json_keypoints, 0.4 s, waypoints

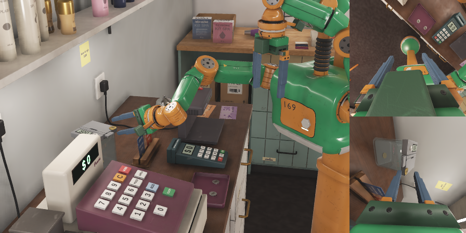R 536 -356 145, 42 -83 -37, 19 -33 93, 35. L 278 28 331, 0 0 -100, 0 -100 0, 80. Camera 1032 835 728, -47 -79 -40, -86 52 -2
{"right": {"points": [485.8, -256.3, 189.5, 530.7, -346.8, 119.1, 540.9, -364.7, 169.9]}, "left": {"points": [278.0, 27.9, 451.3, 277.8, -21.9, 331.2, 277.7, 78.1, 331.3]}}

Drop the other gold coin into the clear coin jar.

{"right": {"points": [488.2, -270.6, 185.6, 534.6, -360.3, 115.2, 544.5, -378.3, 166.0]}, "left": {"points": [277.5, 27.9, 451.3, 277.5, -22.1, 331.3, 277.4, 77.9, 331.3]}}
